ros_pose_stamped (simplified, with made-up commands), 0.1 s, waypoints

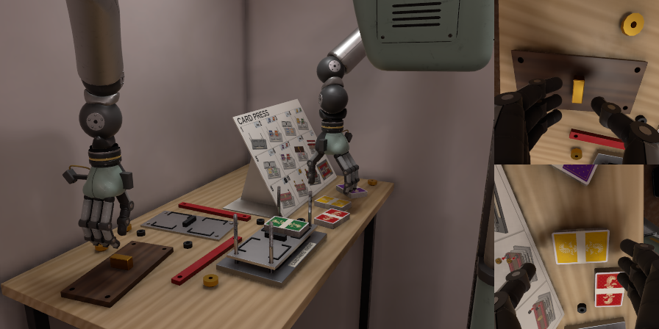R 318 -381 871, 0 0 -100, -98 18 0, 102, tips 0 -61 145, 23 59 147, 0 59 147, -23 59 147. L 585 172 887, 0 0 -100, 16 -99 0, 35, tips 0 27 145, 23 -26 147, 0 -26 147, -23 -25 146. Base. Camera -42 741 1250, 47 -84 -27, -88 -48 -2
right_pose: {position: {x: 0.3181, y: -0.3811, z: 0.8711}, orientation: {x: -0.641, y: 0.768, z: 0.002, w: 0.000}}
right_gripper: {position: 0.1018}
right_thumb: {thumb_x: 0.0000, thumb_y: -0.0606, thumb_z: 0.1453}
right_index: {index_x: 0.0230, index_y: 0.0595, index_z: 0.1468}
right_middle: {middle_x: 0.0000, middle_y: 0.0589, middle_z: 0.1471}
right_ring: {ring_x: -0.0230, ring_y: 0.0592, ring_z: 0.1469}
left_pose: {position: {x: 0.5853, y: 0.1723, z: 0.8873}, orientation: {x: -0.997, y: -0.081, z: 0.001, w: 0.001}}
left_gripper: {position: 0.0351}
left_thumb: {thumb_x: 0.0000, thumb_y: 0.0271, thumb_z: 0.1447}
left_index: {index_x: 0.0230, index_y: -0.0257, index_z: 0.1468}
left_middle: {middle_x: 0.0000, middle_y: -0.0257, middle_z: 0.1468}
left_ring: {ring_x: -0.0230, ring_y: -0.0251, ring_z: 0.1463}
base: {forward: 0.0000, left: 0.0000, turn_left: 0.000}

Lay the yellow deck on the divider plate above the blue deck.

right_pose: {position: {x: 0.3109, y: -0.3816, z: 0.8576}, orientation: {x: -0.640, y: 0.769, z: 0.000, w: 0.000}}
right_gripper: {position: 0.1024}
right_thumb: {thumb_x: 0.0000, thumb_y: -0.0609, thumb_z: 0.1452}
right_index: {index_x: 0.0230, index_y: 0.0599, index_z: 0.1468}
right_middle: {middle_x: 0.0000, middle_y: 0.0593, middle_z: 0.1470}
right_ring: {ring_x: -0.0230, ring_y: 0.0591, ring_z: 0.1468}
left_pose: {position: {x: 0.5854, y: 0.1723, z: 0.8874}, orientation: {x: -0.997, y: -0.082, z: -0.001, w: 0.000}}
left_thumb: {thumb_x: 0.0000, thumb_y: 0.0279, thumb_z: 0.1448}
left_index: {index_x: 0.0230, index_y: -0.0263, index_z: 0.1463}
left_middle: {middle_x: 0.0000, middle_y: -0.0254, middle_z: 0.1463}
left_ring: {ring_x: -0.0230, ring_y: -0.0255, ring_z: 0.1463}
base: {forward: 0.0001, left: -0.0002, turn_left: 0.000}
